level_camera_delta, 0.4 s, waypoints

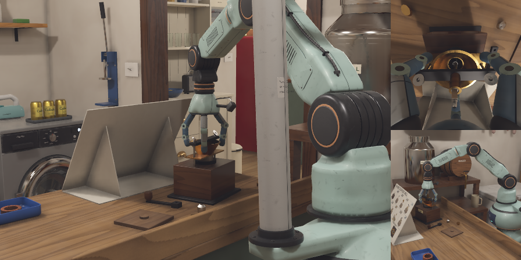R 26 302 1551, 0 100 0, -88 0 -47, 100, tips 0 -58 146, 51 29 147, -50 29 147. Base. Camera 457, 0 17 99, 100 1 0

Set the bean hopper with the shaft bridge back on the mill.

R500496500500500500486t500499500i490494500m508495500
